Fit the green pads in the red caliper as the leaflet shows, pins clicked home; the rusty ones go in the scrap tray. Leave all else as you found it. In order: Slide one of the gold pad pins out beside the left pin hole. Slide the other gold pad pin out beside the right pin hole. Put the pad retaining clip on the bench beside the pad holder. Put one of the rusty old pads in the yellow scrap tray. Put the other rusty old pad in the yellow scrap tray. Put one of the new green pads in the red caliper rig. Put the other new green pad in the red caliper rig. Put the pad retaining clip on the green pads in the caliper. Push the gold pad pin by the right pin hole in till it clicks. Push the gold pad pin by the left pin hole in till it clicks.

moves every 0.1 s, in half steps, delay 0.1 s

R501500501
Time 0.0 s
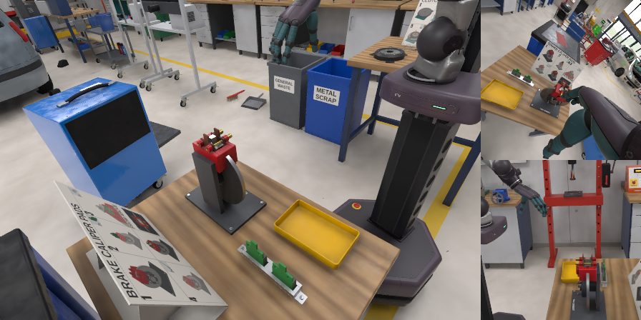C537 R533554428500600500419500441096t515488623i521606624m504606625r487607622l472604602e637473451

B505498500
B517493500
B531486500
B540482499
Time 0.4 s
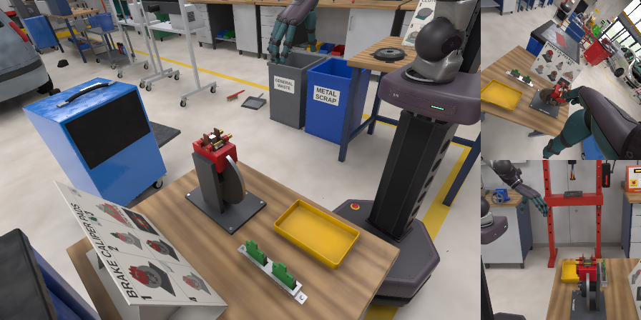C537 R531553428500600500419500441096t515488623i521606624m504606625r487607622l472604602e634473450

B539482499
B529487499
hold
hold
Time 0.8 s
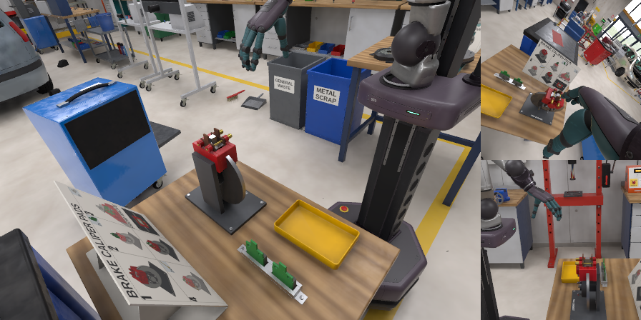C537 R513555424501600500419501441096t515488623i521606624m504606625r487607622l472604602e618473447

hold
hold
hold
hold
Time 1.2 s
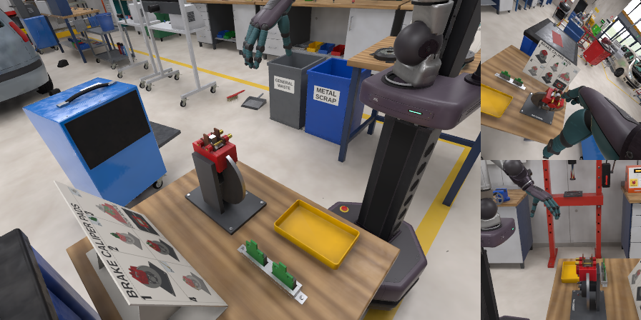C537 R515554425500600500419500441096t515488623i521606624m504606625r487607622l472604602e618473447

hold
hold
hold
Rm500498500
Ri498500500m500481499r500489501l500498501
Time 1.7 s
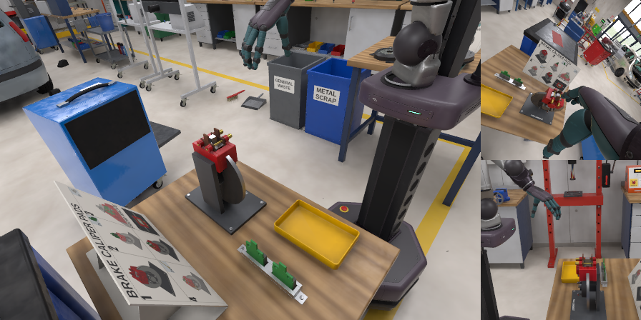C537 R515554425500600500419500441096t515488623i521606624m504606625r487607622l472604602e618473447

Ri496500500m500456485r500458494l502476507
Ri495500500m502445462r502437467l506446496
Rm502459456r503449447l507439468
Ri498500500m502482469r502477457l505461455
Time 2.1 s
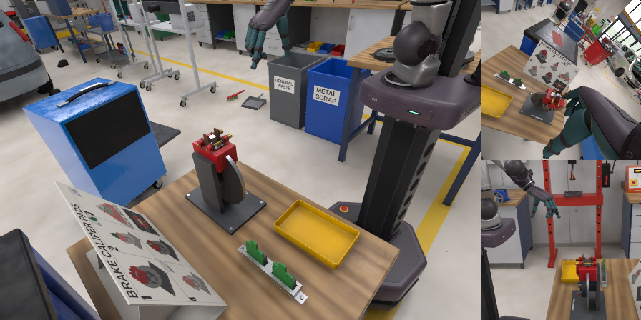C537 R514554425500600500419500441076t515488623i517605624m505553599r488550603l476563606e618473447

Rl501489465
Rm500499494r500500496l500500486
Rt500501500i500499500m500500495r500501495l500501493
R497504500500504500500t500512501i500489501
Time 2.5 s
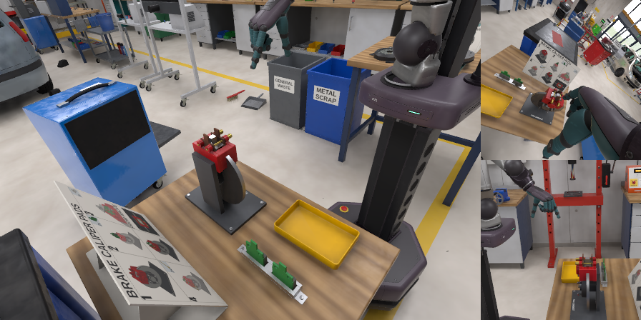C537 R514554425500600500419500441072t515488623i515605624m506543577r490540570l478538563e618473447

R492510497500512500500t500514501i500488501
R480522491500526500500t500515501i500485501r500500499
R469536485500542500500t500513500i500486500
R459546481500556500500t500513500i500487500
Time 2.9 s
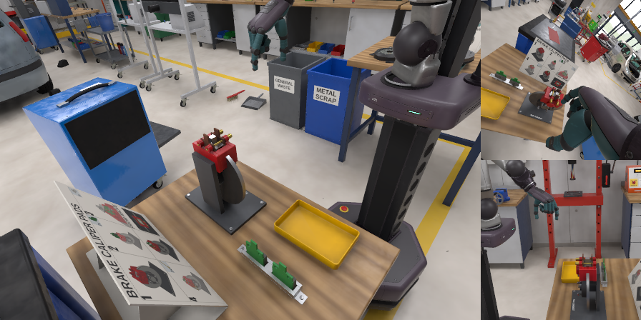C537 R513556424500600500415500448048t515503624i516590625m506543574r490540566l478539559e617473447

R452552480500564500500t500513500i500488500
R449554477499566501500t500512500i500488500
R448556475500568503500t500510500i500488500
R448556475500568503500t500509500i500489500
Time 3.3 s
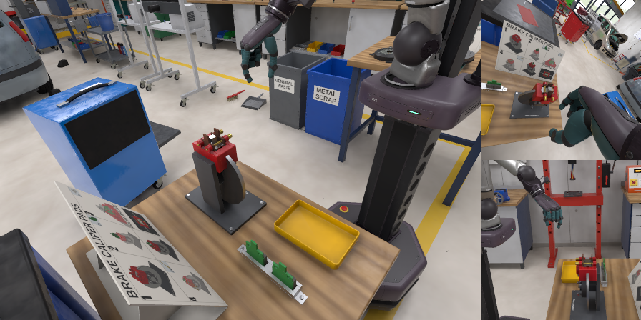C537 R506564421501600500402501478024t515519624i516573625m506543574r490540566l478539559e610474446

R447556474500570503500t500509500i500496500
R447556477500570503500t500503500i499496500
R447556477500570503500t500504500
R447556477500570503500t500504499i500494499
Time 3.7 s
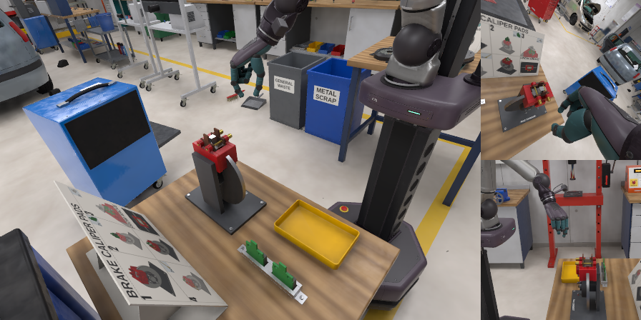C537 R497573417501600500401501515013t515527625i515566626m506543574r490540566l478539559e599476438

R448556478500570503500t501514496i502485496m500500497r500500497l501501498
R451556478501570501500t500501500i500501500m500500501r501500500l501500500
R452554480501568501500i499505501m500500501r500500501
R458546483501558501500
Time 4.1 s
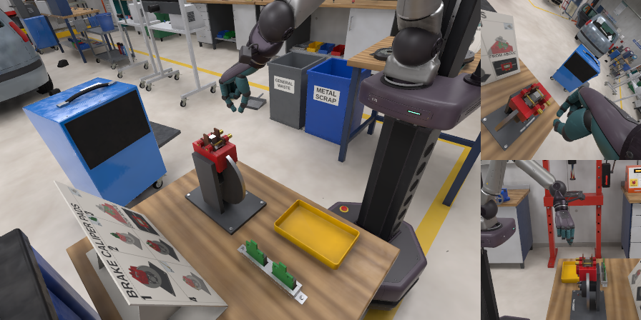C537 R489582413501600500414501550002t516534623i516559624m506543573r490540565l479539558e588482425

R466536485501546501500l500500501
R479524493500530500500
R490512496t500499500
hold
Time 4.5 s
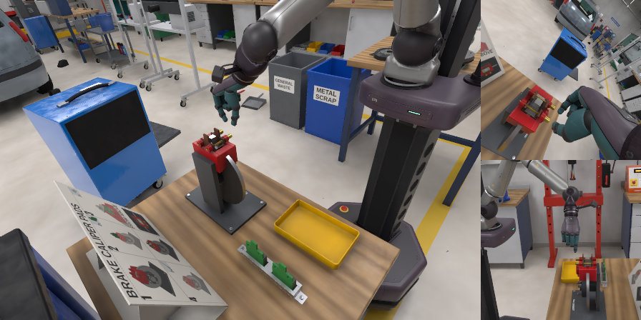C537 R483588410500600500428500570009t515530624i515564625m506543574r490540566l479539560e579490414

hold
R501500501
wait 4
R503498506
hold
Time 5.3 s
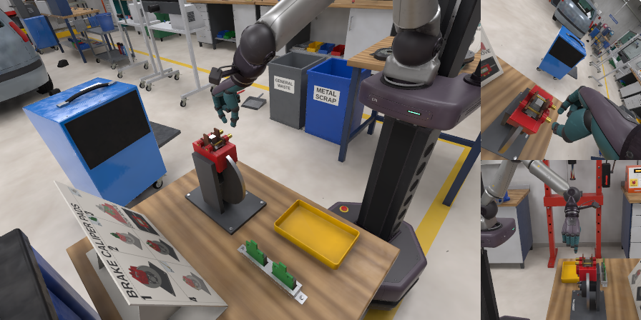C537 R483589410500600500430500571009t515529624i515564625m506543574r490540566l479539560e578491413

hold
hold
hold
R500508500
R497522500
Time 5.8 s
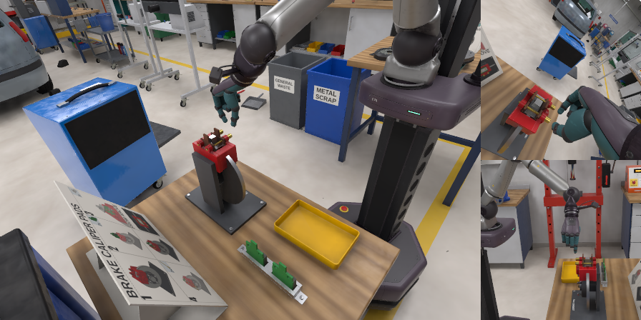C537 R483588411500600500430500571009t515529624i515564625m506543574r490540566l479539560e578491414

R493540498
R493554498
R494554500
R499546501
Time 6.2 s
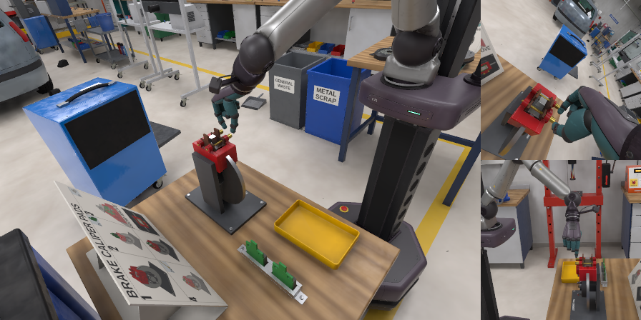C537 R482595410501600500430500571009t515529624i515564625m506543574r490540566l479539560e576493412

R500528500
R501514501
hold
hold
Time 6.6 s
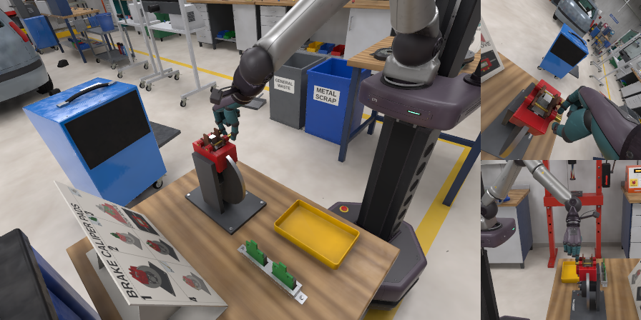C537 R482599410500600500430500571009t515529624i515564625m506543574r490540566l479539560e573496410

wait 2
R500500500500502503500t500505500i501496500
hold
Rt500505500i501496500
R501500501500500500500t500504500i500496500
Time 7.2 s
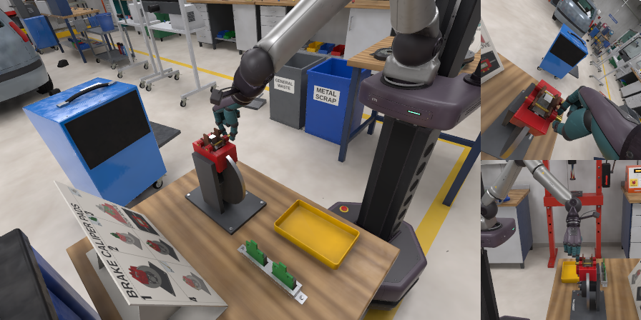C537 R482600410499600500430500571004t515533624i516561625m506543574r490540566l479539560e574496409

Rt500499500i500496500
Rt500501500i500499500
Rt501515495i502487495m500500498r500500498l500500499
R501498501t503528488i504475488m500500497r500500497l500500497
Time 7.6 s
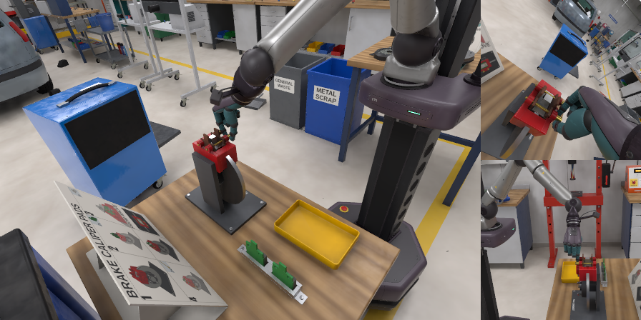C537 R482600410500600500430500571003t515533625i516559626m506543574r490540566l479539560e573496409

R503498503t504536482i506468482m500500497l501500497
R508498509t504534483m500500497r500500497
R514498514i505467481m500500497r500500497l501501497
R522498523m500500497
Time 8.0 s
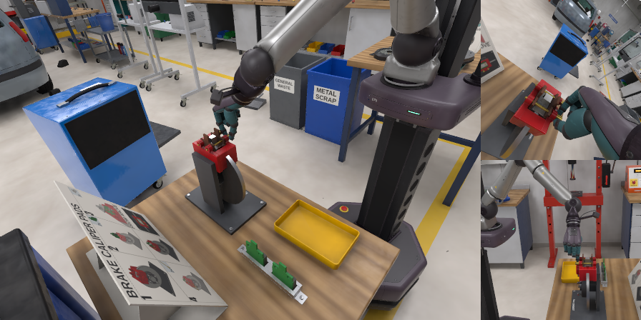C537 R482600410499600500430500571000t516537624i517558625m506544570r490540563l479539557e574496409

R531498534m500500497r500500497l500500498
R538498541m500500497r500500497l500500498
R540500544
R542500546i506468482m500500497r500501497l500501498
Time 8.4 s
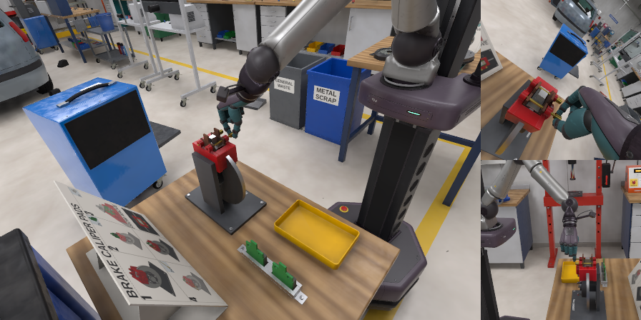C537 R485600413499600499429500571000t517536624i517557625m506544567r490540559l479540553e576494410

R542500546
R540500544
R536500540m500501498r500501499l500501499
R522500523
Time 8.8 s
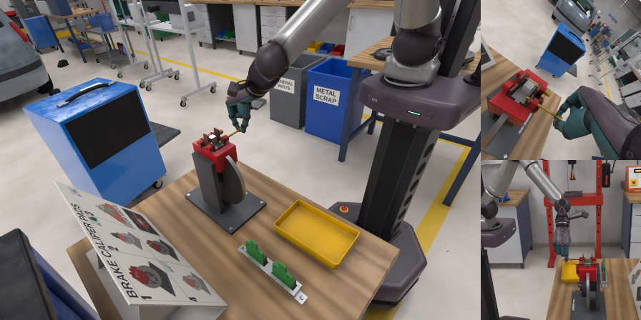C537 R491600419499600500430500571000t515536624i516557625m506544564r490541557l478541552e579491412

R510500510
Rr499501499
hold
hold
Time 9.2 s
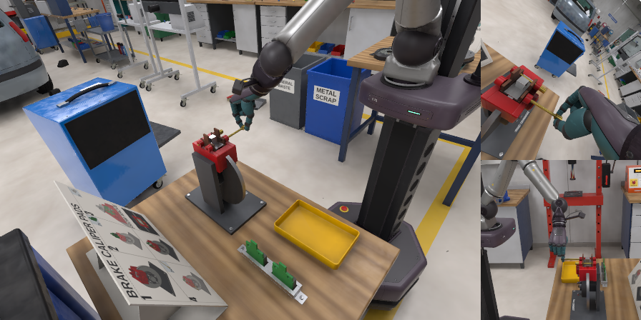C537 R493600421500600500430500571000t515536624i516557625m506545563r490542556l478541551e581490413

R503502503496500504500e500498506
R503506503491500508500
R504512504486500514500
R504516504483500517500
R504516504483500517500
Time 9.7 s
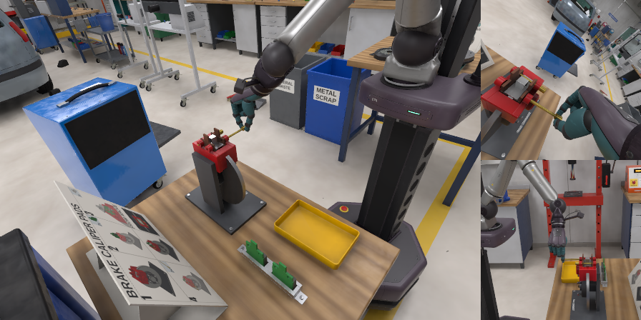C537 R493601421496600497430500571000t515536624i516557625m506545563r490542556l478541551e581489413

R503514503484500515500t503526489i505475488r500501500
Rt501509497i502491497r500501500
Rt500499500i500501500r500499500
R501500501497500503500t500497500i499503500r500499500
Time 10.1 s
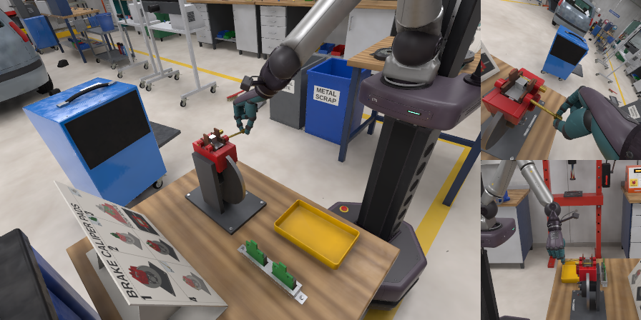C537 R493603421488599488430500571000t515536624i516558625m506545563r490543556l478541551e583489412

Rt500496500i499505500
Rt500494500i499505500m500499505r500499502l500500503
Rt500496500m500499504r500499506l500499503
Ri500501500m500499508l501498506
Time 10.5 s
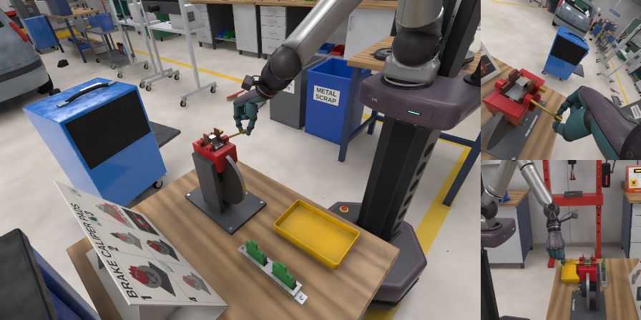C537 R493603421487598487430500571007t515531624i515563625m506544564r490541557l478541552e583489411

R503498503
R503488503501500499500r500500502l500500503
R500474503504500496500m500500502r500500502l500500502
R487456498507500493500m500500502r500500502l500500502
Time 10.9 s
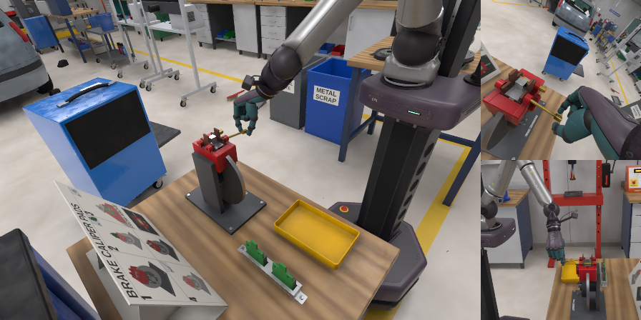C537 R493603421487598487430500571010t515529624i515564625m506543571r490541563l479539557e583489411

R472444494511500489500m500500502r500500502
R444450485514500486500m500500502r500500502
R420468481516500485500
R411496478513500485500
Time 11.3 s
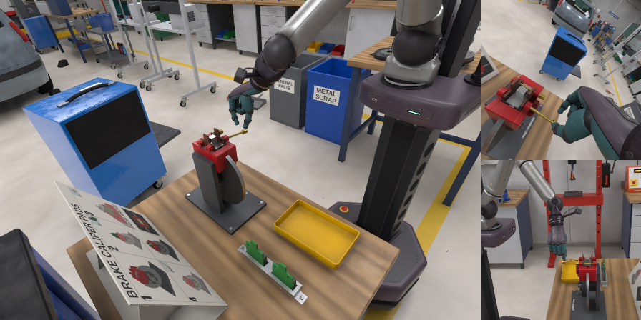C537 R490596420492599492430500571010t515529624i515564625m507543573r490541565l478539559e582488415

R417516481510500487500
R442528487506500492500
R469530494504500496500
R489524497
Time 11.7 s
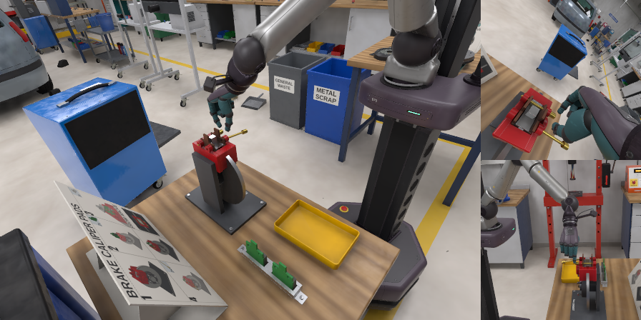C537 R477597417499600499430500571010t515529624i515564625m507543574r490541566l478539559e571495413

hold
hold
hold
hold
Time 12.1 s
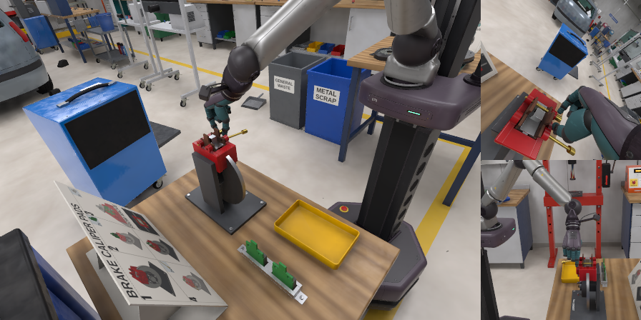C537 R475600417500600500430500571010t515529624i515564625m507543574r490541566l478539559e569498412

hold
R499498501t500504500i500496500
hold
Rt500504500i500495500
R501500501t500504500i501495500
Ri501495500
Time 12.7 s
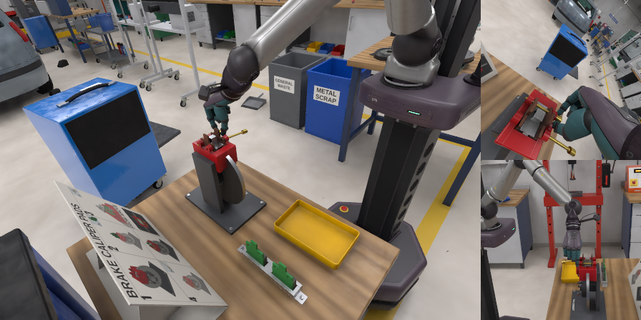C537 R475600417500600500430500571004t515532624i515560625m507543574r490541566l478539559e569498412

Rt500499500
Rt501512496i502487495m500501499r500500499l501500499
Rt503525490i505475488m500500497r500500497l501500497
R503498503t505535483i507467481
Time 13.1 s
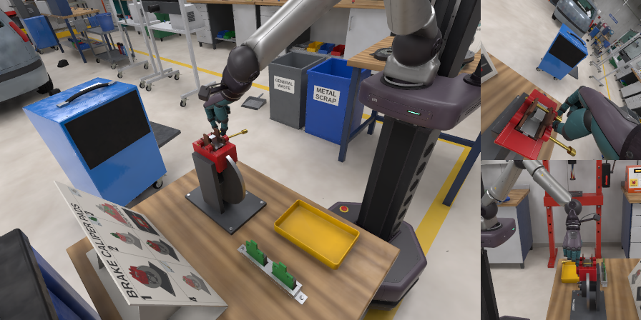C537 R475600417500600500430500571002t515533624i516557626m507543574r490541566l478539559e569498412

R508498509i507469482m500500497r500500497
R515498516t504534483i507468482m500500497r500500497l501500498
R524498524m500500497l501500498
R532498533m500500497r500500497l500500498e514482514
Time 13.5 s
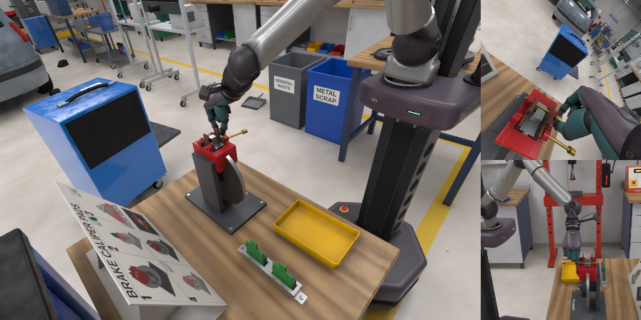C537 R475600417500600500430500571000t516535624i516556625m507544570r490540562l479540556e569497412

R538498539m500500497l500500498
R542500543m500500497r500501497l500500498
R540500544
R542500546t499533484i507467481m500500497r500501498l500501498
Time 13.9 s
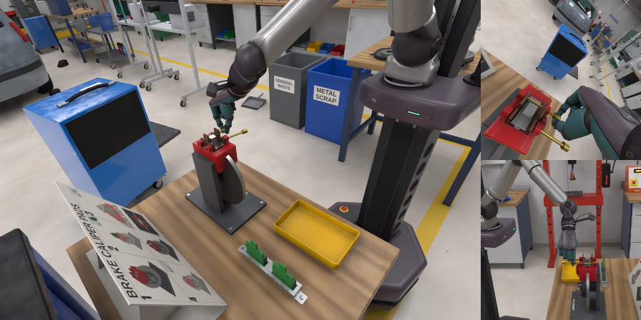C537 R479600420499600499429500571000t519536623i516556625m507544566r490540559l479540553e572494414

R539500543
R529498530t502528486i506474484m500501498r500501499
R518500519t502528486r500501499l500501499
Rt497499503i499503503m499500511r500499509l500498508
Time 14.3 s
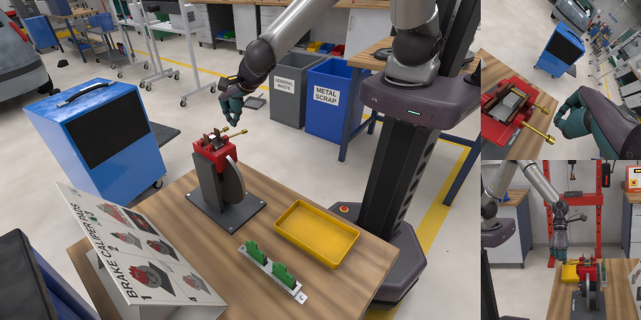C537 R485600427500600500430500571000t518541622i517550623m507544564r490541557l478541552e575492416

Rt497500502i500502502
Rt497501502i500499501
Rt499508497i501491497m500500502
Rt500505498i501494498
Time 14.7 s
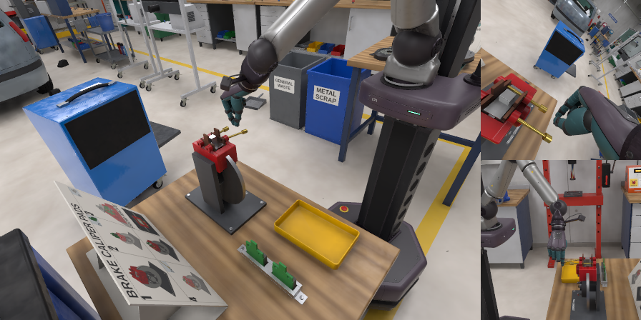C537 R486600428500600500430500571000t516540625i517553626m506544574r490540565l478539559e576491416

Rt500497499i500502499
Rt499490500i499511500
Rt499489500i498512500
hold
